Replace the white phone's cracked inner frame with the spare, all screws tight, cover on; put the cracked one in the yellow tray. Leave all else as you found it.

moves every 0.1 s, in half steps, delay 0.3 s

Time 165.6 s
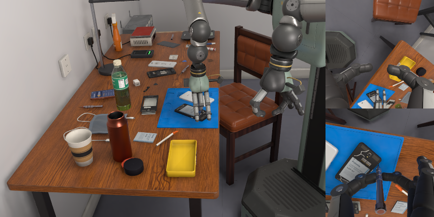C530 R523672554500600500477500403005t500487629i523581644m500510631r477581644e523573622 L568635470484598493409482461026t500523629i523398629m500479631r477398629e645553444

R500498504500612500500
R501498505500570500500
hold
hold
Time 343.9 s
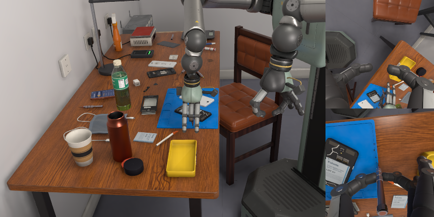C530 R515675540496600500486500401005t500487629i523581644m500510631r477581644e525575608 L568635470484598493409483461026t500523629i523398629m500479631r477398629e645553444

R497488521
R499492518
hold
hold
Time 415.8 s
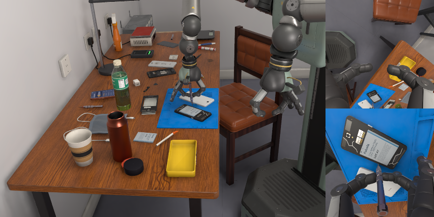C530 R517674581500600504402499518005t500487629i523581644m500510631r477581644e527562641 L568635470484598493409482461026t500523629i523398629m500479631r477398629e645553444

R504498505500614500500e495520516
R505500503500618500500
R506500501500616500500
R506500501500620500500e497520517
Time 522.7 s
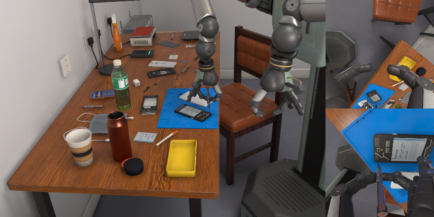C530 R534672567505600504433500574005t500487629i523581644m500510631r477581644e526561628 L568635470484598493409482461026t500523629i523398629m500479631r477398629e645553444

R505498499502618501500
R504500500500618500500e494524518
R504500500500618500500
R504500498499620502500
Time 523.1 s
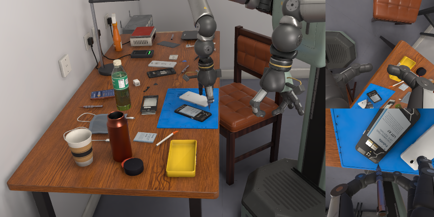C530 R535672567506600499526500597005t500487629i523581644m500510631r477581644e524567633 L568635470484598493409482461026t500523629i523398629m500479631r477398629e645553444

R504500498502618501500e496514507
R504498498502618501500
R500498496502620501500
R499498497500620500500e497514493
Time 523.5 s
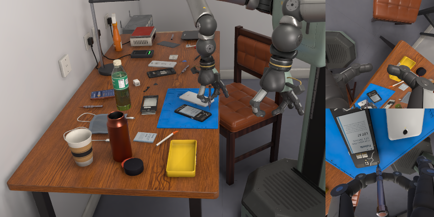C530 R535672566503600494591500541005t500487629i523581644m500510631r477581644e524571637 L568635470484598493409483461026t500523629i523398629m500479631r477398629e645553444

R498498499500618500500
R498498499500620500500e498504487
R498500499500618500500e502488478
R498498499502618501500e501488475
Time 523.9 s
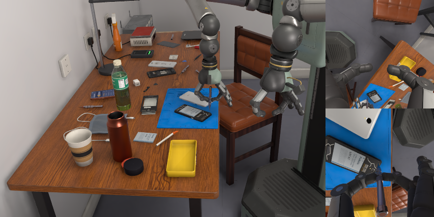C530 R535672565498600494593500464005t500487629i523581644m500510631r477581644e523573635 L568635470484598493409483461026t500523629i523398629m500479631r477398629e645553444

R497498501502618501500e504480474
R496500502499618502500e503486479
R496498502499618502500e504484481
R498498503500620500500e503488483
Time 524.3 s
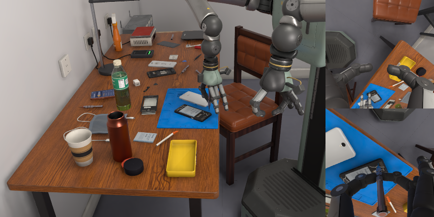C530 R534672565495600498531500405005t500487629i523581644m500510631r477581644e523570630 L568635470484598493409482461026t500523629i523398629m500479631r477398629e645553444

R500498504500620500500
R499500506500610500500
R500500504500570500500
R501498503500524500500
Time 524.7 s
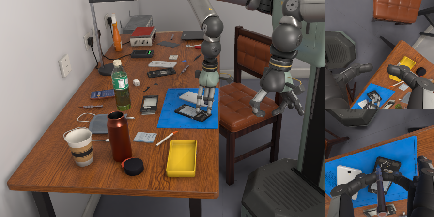C530 R533672565495600504437500423005t500487629i523581644m500510631r477581644e524569627 L568635470484598493409482461026t500523629i523398629m500479631r477398629e645553444

Re501494498
hold
hold
R501508503
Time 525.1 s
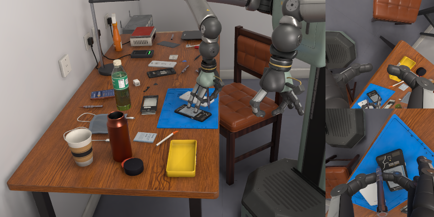C530 R533672565497600505416500446005t500487629i523581644m500510631r477581644e523571628 L568635470484598493409483461026t500523629i523398629m500479631r477398629e645553444

R502516504
R502512504
R502502501500492500500
R503502499500450500500
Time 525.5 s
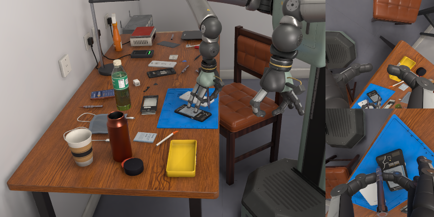C530 R533673566497600505416500446005t500487629i523581644m500510631r477581644e523571627 L568635470484598493409482461026t500523629i523398629m500479631r477398629e645553444

R503502499500406500500e503488495
R504502500500384500500
R504504500498378499500e504484505
R504502500498380499500
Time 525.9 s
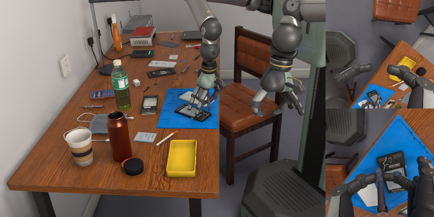C530 R533674565495600504440500420005t500487629i523581644m500510631r477581644e523570627 L568635470484598493409482461026t500523629i523398629m500479631r477398629e645553444

R506502501500382500500
R506502501500380500500e504486509
R505502503498380499500
R506502506498380499500e505486512
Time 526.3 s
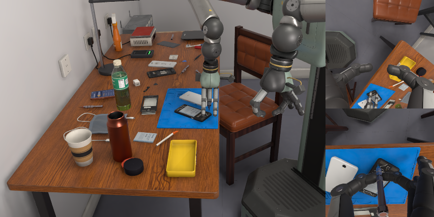C530 R534674565494600499525500403005t500487629i523581644m500510631r477581644e524567628 L568635470484598493409482461026t500523629i523398629m500479631r477398629e645553444

R506504506498380499500e505484508
R504504505500380500500e503486507
R503502507500378500500
R500502507500378500500e504486500
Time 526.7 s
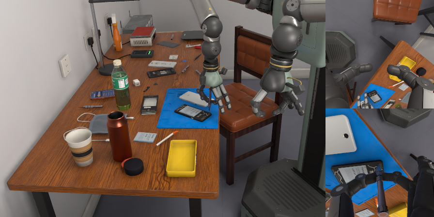C530 R535674565497600494591500458005t500487629i523581644m500510631r477581644e526563631 L568635470484598493409482461026t500523629i523398629m500479631r477398629e645553444

R500502507499380497500
R500502507501380498500e506482485
R500502504500380500500
R500502504498380499500e495512492
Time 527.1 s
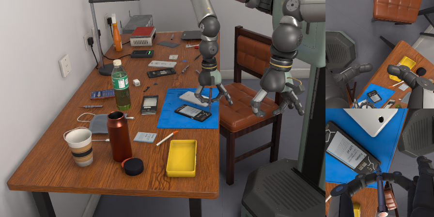C530 R535674566502600494594500534005t500487629i523581644m500510631r477581644e527559631 L568635470484598493409483461026t500523629i523398629m500479631r477398629e645553444

R499502506498380499500e490526501
R497504505498380499500e491526495
R498504503500380500500
R499502502500380500500
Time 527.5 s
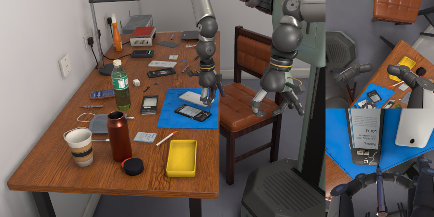C530 R535674566506600498533500594005t500487629i523581644m500510631r477581644e527560630 L568635470484598493409482461026t500523629i523398629m500479631r477398629e645553444

R497502501500378500500e499504478
R497504501500378500500
R497504501500380500500
R498502499500380500500
